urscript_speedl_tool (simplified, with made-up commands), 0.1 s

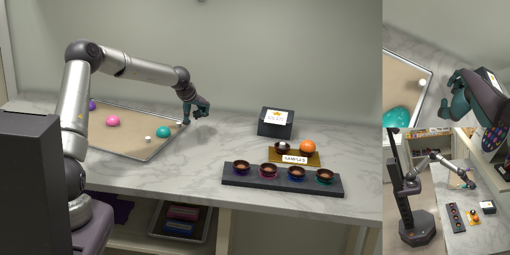R 34 719 1487, 0 100 0, 59 0 81, 19, tips 17 23 106, 17 71 107, 6 43 74, -10 40 66, -21 39 60. Base. Camera 763, 2 45 90, 100 -4 0

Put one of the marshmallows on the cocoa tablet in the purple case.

speedl(in_tool([0.138, 0.008, 0.049, 0.01, -0.01, -0.03]), a=5)
rq_move(204)
set_thumb([0.000, 0.000, 0.000])
set_index([0.000, 0.000, 0.000])
set_middle([0.000, 0.000, 0.000])
set_ring([0.000, 0.000, 0.000])
set_little([0.000, 0.000, 0.000])
set_base([0.000, 0.000, 0.00])
